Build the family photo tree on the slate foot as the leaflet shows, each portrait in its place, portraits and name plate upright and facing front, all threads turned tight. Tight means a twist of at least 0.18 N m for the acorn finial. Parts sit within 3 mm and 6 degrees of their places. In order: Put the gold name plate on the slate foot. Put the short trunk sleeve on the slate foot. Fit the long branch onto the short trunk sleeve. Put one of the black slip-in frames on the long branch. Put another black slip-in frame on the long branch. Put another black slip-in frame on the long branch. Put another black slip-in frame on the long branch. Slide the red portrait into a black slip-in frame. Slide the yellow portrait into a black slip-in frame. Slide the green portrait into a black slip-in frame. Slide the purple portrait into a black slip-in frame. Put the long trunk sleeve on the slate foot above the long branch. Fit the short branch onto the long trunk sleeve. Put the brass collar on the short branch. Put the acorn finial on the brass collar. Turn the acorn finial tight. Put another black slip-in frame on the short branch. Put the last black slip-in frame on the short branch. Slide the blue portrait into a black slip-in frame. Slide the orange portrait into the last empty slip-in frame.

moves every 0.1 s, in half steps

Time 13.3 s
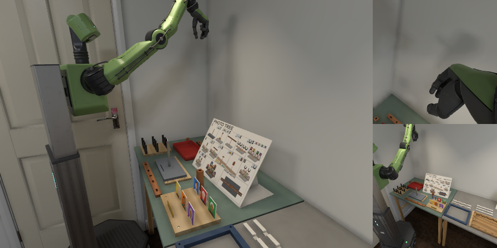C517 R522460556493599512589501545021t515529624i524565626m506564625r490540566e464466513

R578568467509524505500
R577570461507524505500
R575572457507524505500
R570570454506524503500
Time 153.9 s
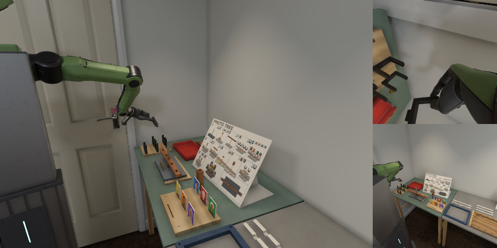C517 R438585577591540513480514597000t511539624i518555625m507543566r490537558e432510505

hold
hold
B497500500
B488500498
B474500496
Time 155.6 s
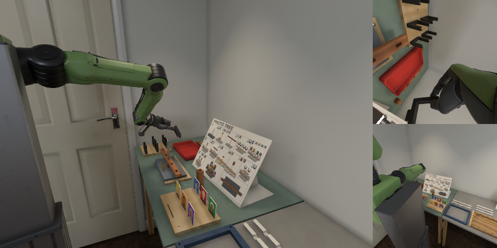C517 R479585520591539508485514598000t511539624i518555625m507543566r490537558e468510450

B501500475
R500502500 B501500458
B500500449
B500500451
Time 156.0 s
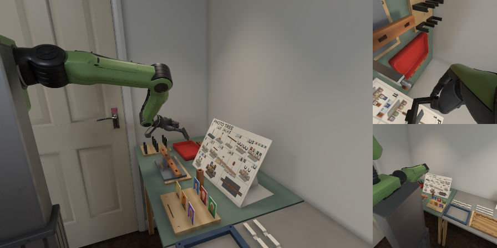C517 R494585509592539498496514599000t511539624i518555625m507543566r490537558e476510439

B500500463
B500500483
R494498506
hold
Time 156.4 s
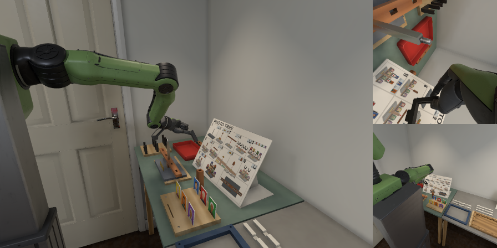C517 R503585500592539492502514599000t511539624i518555625m507543566r490537558e480509431

R500500500500500500500
hold
hold
hold
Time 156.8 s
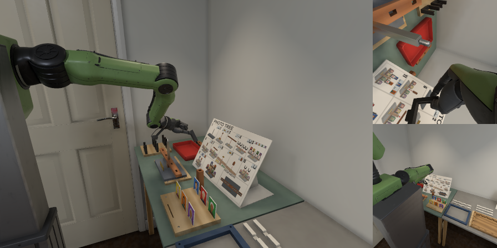C517 R502585500592539493502514599000t511539624i518555625m507543566r490537558e480510431

R479496513506498506500
R455492526511494514500
R431486539516490521500
R417480545520490525500
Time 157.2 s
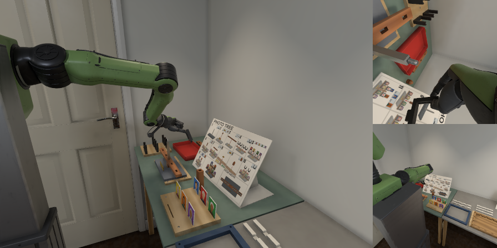C517 R496584504589546497498509600000t511539624i518555625m507543566r490537558e479509432

R409474548522488529500
R407470543522488529500
R411468539520488528500
R421468532517488525500
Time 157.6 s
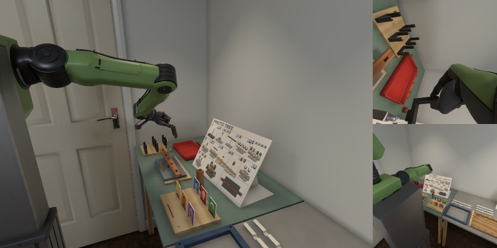C517 R474579515575564515489490599000t511539624i518555625m507543566r490537558e479510434

R434470525516490521500
R449476518512492517500
R470486510
hold
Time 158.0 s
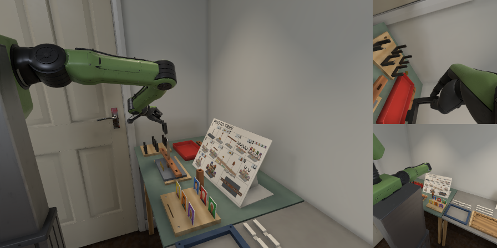C517 R463574519566571524486481597000t511539624i518555625m507543566r490537558e479508435

hold
hold
hold
R500508500e499492507
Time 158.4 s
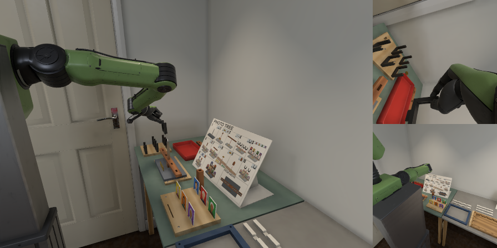C517 R463574519566571524486480597000t511539624i518555625m507543566r490537558e479508435

R500520500e499506507
R500536500500500500500e499532501
R499550501e501562490
R499558501e501584479
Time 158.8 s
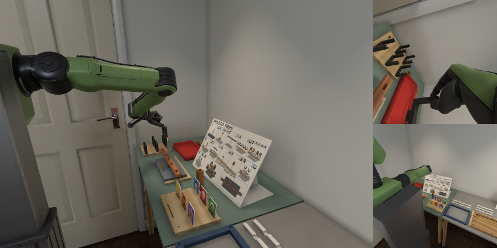C517 R463581519566571524485481597000t511539624i518555625m507543566r490537558e479515435

R499554499e500574486
R499548499e499554496
R497546500e500544500
R499546501e500544500
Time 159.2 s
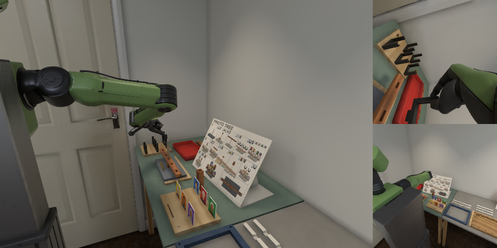C517 R463592519566571524486481597000t511539624i518555625m507543566r490537558e479528433

R500546500e500544500
R500550500e500550497
R499546499e500540503
R497534500e500506520
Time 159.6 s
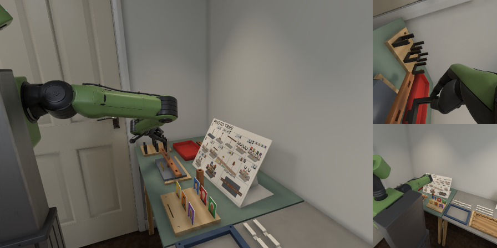C517 R463601519566572523486481597000t511539624i518555625m507543566r490537558e479538434

R497518500e499492518
Re500498506
hold
hold
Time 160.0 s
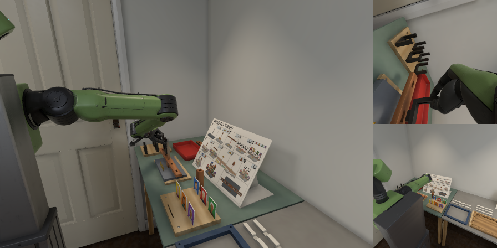C517 R463604519566571525485480597000t511539624i518555625m507543566r490537558e478537436

hold
hold
R500502500500502503500
R501504499501502504500
